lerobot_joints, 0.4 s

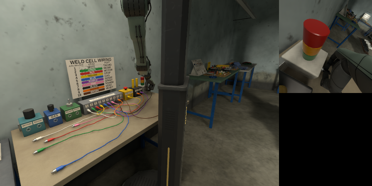R joints 75 36 46 -13 -60 47, 247 -664 30, 19 15 -97, -41 -89 -22, 1, tips 22 42 128, 24 69 130, 8 54 76, -13 52 67. Torso joints 774. Base. Camera -198 664 458, 36 -88 -30, -93 -37 -3
{"j1.pos": 74.9, "j2.pos": 36.1, "j3.pos": 45.9, "j4.pos": -13.4, "j5.pos": -60.2, "j6.pos": 46.7, "grip.pos": 1, "thumb_x.pos": 21.7, "thumb_y.pos": 41.7, "thumb_z.pos": 127.8, "index_x.pos": 24.4, "index_y.pos": 68.5, "index_z.pos": 130.2, "middle_x.pos": 8.2, "middle_y.pos": 54.2, "middle_z.pos": 75.7, "ring_x.pos": -13.4, "ring_y.pos": 52.2, "ring_z.pos": 67.5, "t1.pos": 773.6, "forward.pos": 0.0, "left.pos": 0.0, "turn_left.pos": 0.0}

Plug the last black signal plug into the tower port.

{"j1.pos": 73.0, "j2.pos": 39.0, "j3.pos": 40.6, "j4.pos": -16.9, "j5.pos": -60.1, "j6.pos": 53.7, "grip.pos": 0, "thumb_x.pos": 26.2, "thumb_y.pos": 57.8, "thumb_z.pos": 120.6, "index_x.pos": 27.9, "index_y.pos": 53.0, "index_z.pos": 121.7, "middle_x.pos": 8.2, "middle_y.pos": 54.2, "middle_z.pos": 75.8, "ring_x.pos": -13.3, "ring_y.pos": 52.1, "ring_z.pos": 67.6, "t1.pos": 773.5, "forward.pos": 0.0, "left.pos": 0.0, "turn_left.pos": 0.0}
